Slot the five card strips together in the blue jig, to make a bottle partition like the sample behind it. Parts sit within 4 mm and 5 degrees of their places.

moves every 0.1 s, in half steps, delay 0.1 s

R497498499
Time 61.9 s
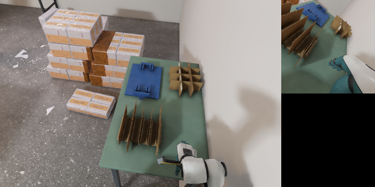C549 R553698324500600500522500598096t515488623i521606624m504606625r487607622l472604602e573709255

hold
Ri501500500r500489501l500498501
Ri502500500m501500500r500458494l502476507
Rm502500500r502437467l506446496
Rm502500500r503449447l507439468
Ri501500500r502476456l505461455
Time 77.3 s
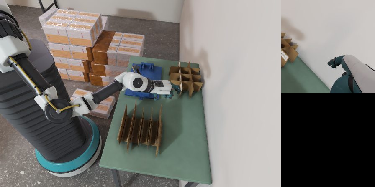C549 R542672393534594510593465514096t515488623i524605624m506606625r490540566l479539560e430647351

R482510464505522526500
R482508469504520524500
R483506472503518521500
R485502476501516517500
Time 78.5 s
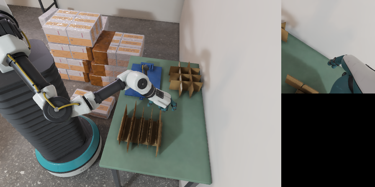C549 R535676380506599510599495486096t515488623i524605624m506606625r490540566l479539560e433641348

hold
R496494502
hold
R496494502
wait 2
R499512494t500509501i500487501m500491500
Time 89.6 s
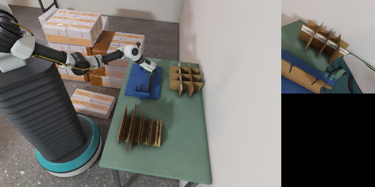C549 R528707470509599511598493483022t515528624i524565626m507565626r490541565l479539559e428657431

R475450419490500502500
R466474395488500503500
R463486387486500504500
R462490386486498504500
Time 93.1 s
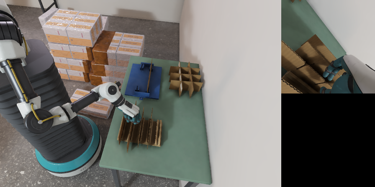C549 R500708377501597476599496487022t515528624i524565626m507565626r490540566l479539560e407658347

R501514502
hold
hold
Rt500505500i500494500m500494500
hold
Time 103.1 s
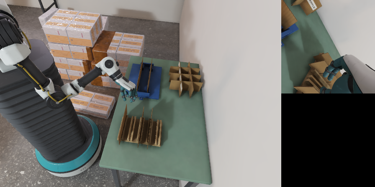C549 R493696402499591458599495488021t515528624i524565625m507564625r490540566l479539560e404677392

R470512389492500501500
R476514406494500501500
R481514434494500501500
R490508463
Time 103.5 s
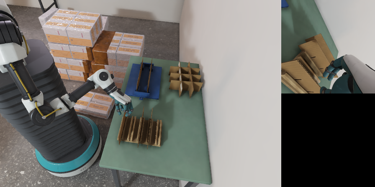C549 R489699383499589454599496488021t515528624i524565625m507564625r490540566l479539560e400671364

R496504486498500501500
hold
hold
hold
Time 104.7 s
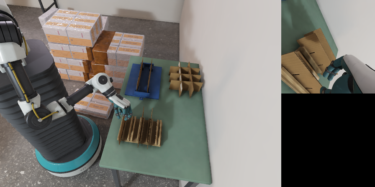C549 R488701379498588453599496488021t515528624i524565625m507564625r490540566l479539560e399668358

R502540504
R500538504
R500528504
R499516503
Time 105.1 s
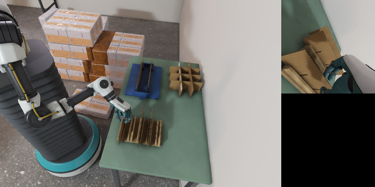C549 R488709379498588453599496488021t515528624i524565625m507564625r490540566l479539560e397670361

hold
hold
Rt500504500i500495500m500495500
hold
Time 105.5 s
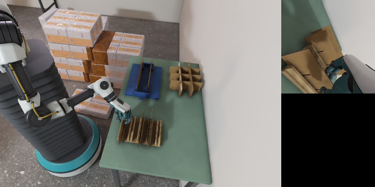C549 R488711379498588453599496488021t515528624i524564625m507564625r490540566l479539560e396671362

Rt500504500i500495500m500495500
Rt500503500i500495500m500495500
Rt500503500i500495500m500495500
Rt499503500i500495500m500495500
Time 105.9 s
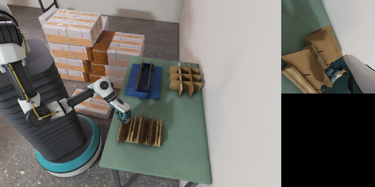C549 R488711379498588453599496488011t516533624i524559625m507559625r490540566l479539560e396671362

Rt499504500i500494500m500495500
Rt500504500i500495500m500495500
Rt500504501
Rt500502499i499498499m500499499
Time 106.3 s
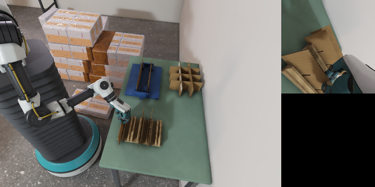C549 R488711379498588453599496488001t515536624i524552626m507552626r490540566l479539560e396671362

Rt501506497i499497498m499498498r500500499l500500499
Rt501510496i498495498m499496497r500500497l500500497
R499496503t501511496m499495497
R499484503r500500497
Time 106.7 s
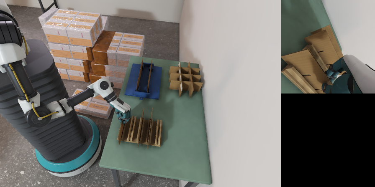C549 R488711379498588453599496488000t515537624i524552625m506552625r490540565l479540559e396671362

R499470503i499494498m500495498r500500497l501500498
R501452502l501500498
R501444502r500500497l500500498
R499446503r500500497l500500498
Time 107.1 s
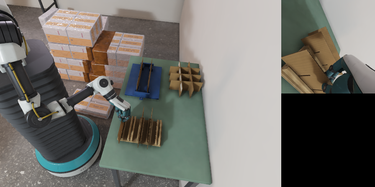C549 R488706379498588453599496488000t515538624i524551626m507551625r491540561l479540556e397670361

R499460503
R499478503498502501500i498495498r499501497l500501498
hold
R499496503
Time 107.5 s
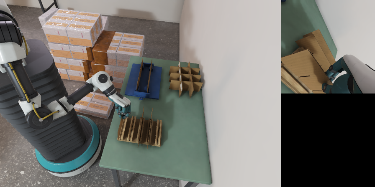C549 R488699379498588453599496488000t515538624i524551625m507551625r490540558l479540553e400668358

Rr500501499l500501498
hold
R500494511
R504490529r500502499
R507484556501500497500
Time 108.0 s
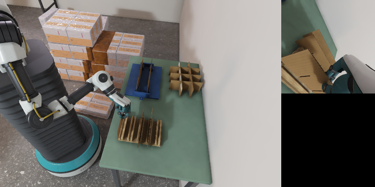C549 R488698380498588452599496488000t515538624i523551625m507551625r490541556l478541551e400668359

R511476585503498497500
R514470601502496495500
R516468609500490496500
R515472603500482496500
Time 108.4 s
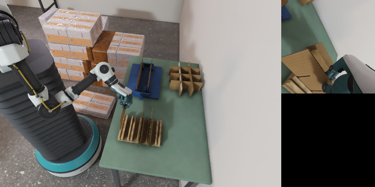C549 R490694395501589454599493489000t515538624i523551625m507551625r490543556l478542551e401675377

R515474592501470497500
R513476584501462497500
R514476581501458497500
R515476583502458499500
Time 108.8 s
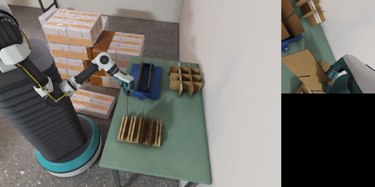C549 R494690413511589455599492509000t515538624i523551625m507551625r490543556l478542551e400678395

R518476584502458499500
R519476586502458499500
R519478586502458499500
R520480585500460500500
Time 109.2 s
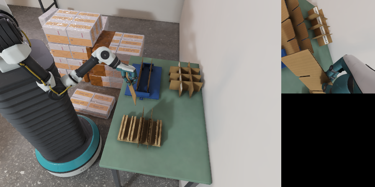C549 R498686429523589460593492535000t515538624i523551625m507551625r490543556l478542551e400677406

R520484585500458500500
R523486586502458499500
R523490586502458499500
R525490585502458499500
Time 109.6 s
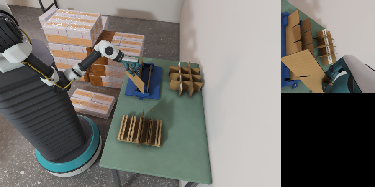C549 R502684443532589466582492556000t515538624i523551625m507551625r490543556l478542551e403675415

R525490585500458500500
R528490586500458500500
R528490586502458499500
R528492586502460499500
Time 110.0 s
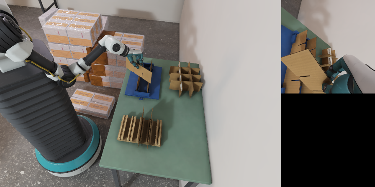C549 R508682462540589477562492578000t515538624i523551625m507551625r490543556l478542551e409671422

R528492586502458499500
R530494587500458500500
R532498586502458499500
R533506584502460499500t500510497i499496499
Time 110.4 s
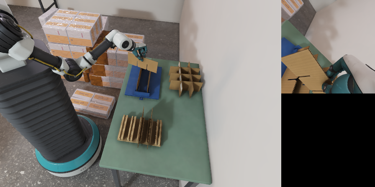C549 R514682476544589488541492591000t515538624i523551625m507551625r490543556l478542551e417665428

R531518580502462499500
R526520567500468500500
R518518549500476500500
R510508528502484499500
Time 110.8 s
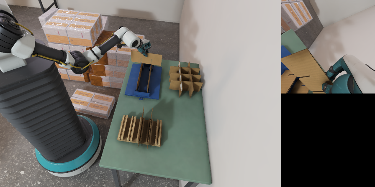C549 R521685493546589500516492598000t514538624i523551626m507551625r490543556l478542551e426657434

R503504512
R499498503
hold
hold
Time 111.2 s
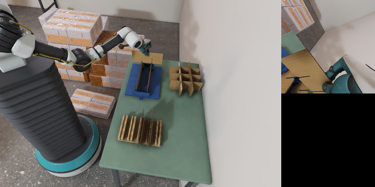C549 R522686496546589503511491599000t514538624i523551626m507551625r490543556l478542551e429654435

hold
hold
R496496500
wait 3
R497498499502500504500
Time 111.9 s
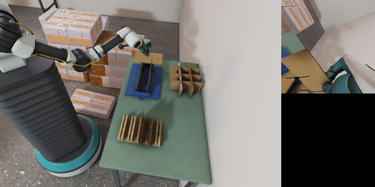C549 R522686496546589503511491599000t514538624i523551626m507551625r490543556l478542551e429654435

R499504498502498505500
R501512497
R499522498
R497530499
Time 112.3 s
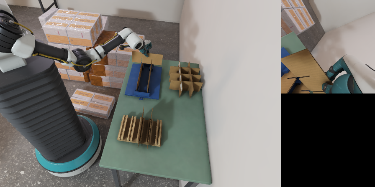C549 R522688495544590504511490599000t514538624i523551626m507551625r490543556l478542551e430653434

R496536500
R496540500
R496540500
R498536501500500500500
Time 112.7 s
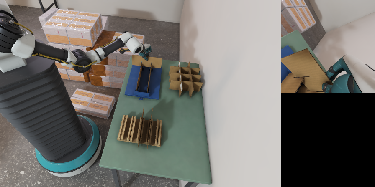C549 R522696495544590504511490599000t514538624i523551626m507551625r490543556l478542551e430654433

R498530501
R498530501
R496534500
R496538500
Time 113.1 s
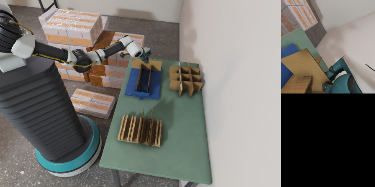C549 R522702495543590504511490599000t514538624i523551626m507551625r490543556l478542551e430654433

R497536499
R498530501
R498522501
hold
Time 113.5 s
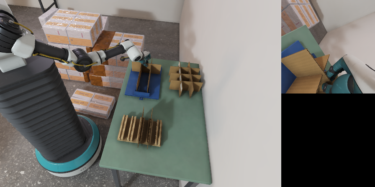C549 R522709495543590504511490599000t514538624i523551626m507551625r490543556l478542551e431653434

hold
hold
Rt501507498i500497499m499497499
Rt500502499i500499499m500499499
Rt500499500i500501500m500501500
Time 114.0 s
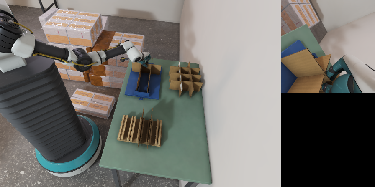C549 R522711495544590504511490599000t514537624i524551626m506552625r490543556l478542551e431652434

Rt500497500i500503500m500503500
Rt500495500i500505500m500505500
Rt501489500i500514500m500513500r500498504l500499504
Rt501493500i500511499m500511500r500499504l500499503
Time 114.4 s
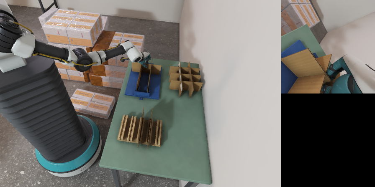C549 R522711495543590504511490599005t514534624i524554626m506554625r490543556l478542551e431652434

Rt501497500m500507500r500498507l501498506
Ri500502500l500499503
Rr500500504
R497494499r500500502l500500502
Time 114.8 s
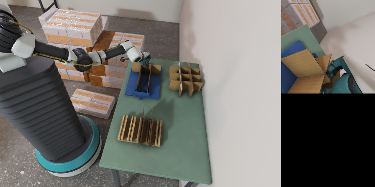C549 R522711495543590504511490599022t515528624i524565625m507565625r490541563l478539556e431652434

R497478499r500500502
R497458497
R497436488500504500500r500499502l501500502
R494428472498512501500
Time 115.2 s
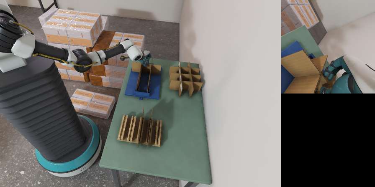C549 R522707495544590504511490599022t515528624i524565626m507565625r490541565l478539558e431653433

R491442441498524501500
R490464415498534501500
R488484396498540501500
R490488393498542501500
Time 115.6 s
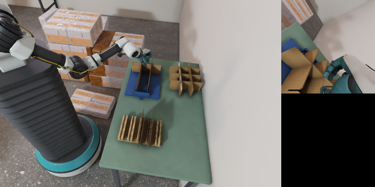C549 R521697483543590496527491596021t515528624i524565626m507565625r490540566l479539560e425660428

R489492391496542500500
R491492392496542500500
R490494395496542500500
R491496392498542501500
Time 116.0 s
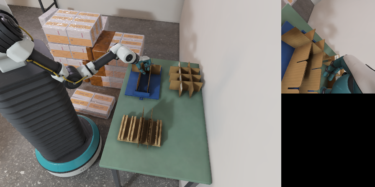C549 R519696462540590483552493585021t515528624i524565626m507565625r490540566l479539560e419668418

R490498393498542501500
R491498390496544500500
R491496390496544500500
R491496392496542500500
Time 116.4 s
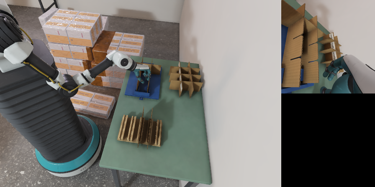C549 R518696441534590472573494568021t515528624i524565626m507565625r490540566l479539560e415672406

R491496392498540501500
R491496392498542501500
R491498390496542502500
R491498392496542500500
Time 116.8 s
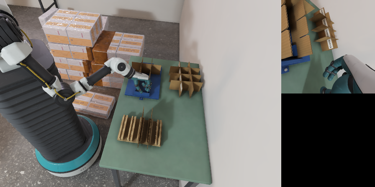C549 R516696422526590464587494549021t515528624i524565626m507565625r490540566l479539560e414673393

R491498392496542500500
R493496391497544499500
R493500391498542501500
R492504394496542502500
